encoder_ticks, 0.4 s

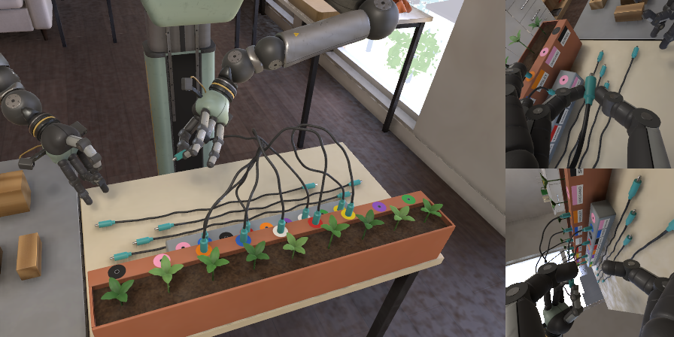R joints 57 92 -112 121 26 9 -115, 468 -310 143, 76 56 -33, -31 -13 -94, 24, tips 0 -22 129, 23 102 129, 0 20 130, -23 100 131. L joints 74 29 -102 121 -13 -43 147, 484 -131 175, 50 -68 -53, -85 -29 -43, 7, tips 0 13 144, 23 -78 145, 0 -11 146, -23 -79 145. Torso joints 749. Base. Camera 1162 -278 711, -70 32 -64, 36 93 7
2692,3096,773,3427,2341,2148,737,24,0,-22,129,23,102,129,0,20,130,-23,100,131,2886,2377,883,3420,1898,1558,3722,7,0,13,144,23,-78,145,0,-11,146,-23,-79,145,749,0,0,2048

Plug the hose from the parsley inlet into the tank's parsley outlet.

2763,3135,891,3517,1976,1927,924,24,0,-22,129,23,103,129,0,20,131,-23,104,128,3007,2376,865,3408,1735,1676,3651,0,0,-13,129,23,-78,145,0,30,117,-23,-79,145,750,0,0,2048
